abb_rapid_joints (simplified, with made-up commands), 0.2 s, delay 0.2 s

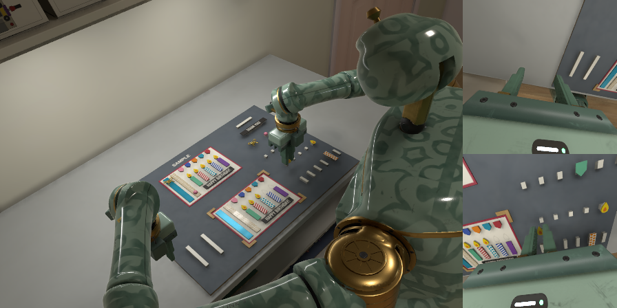R joints 59 50 -59 121 112 -126 122, 414 -225 46, -1 0 -100, -27 -96 0, 13. L joints 96 53 -90 104 121 -106 69, 494 270 109, 0 0 -100, -26 -96 0, 60. Torso joints 284. Base. Camera 35 591 893, 43 -60 -67, -85 -51 -8
T_ROB_R: MoveAbsJ [59.4,49.9,-59.4,121.1,112.2,-125.9,122.2], v10, fine, tool0;
T_ROB_R: g_MoveTo 12.7;
T_ROB_L: MoveAbsJ [96.2,53.4,-90.2,104.2,121.1,-106.2,69.2], v10, fine, tool0;
T_ROB_L: g_MoveTo 59.8;
Set_torso [284.4];
Set_base [0.0,0.0,0.0];

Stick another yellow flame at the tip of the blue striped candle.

T_ROB_R: MoveAbsJ [64.3,35.5,-65.8,114.9,111.4,-129.2,132.4], v300, fine, tool0;
T_ROB_R: g_MoveTo 11.8;
Set_base [0.1,0.1,0.0];
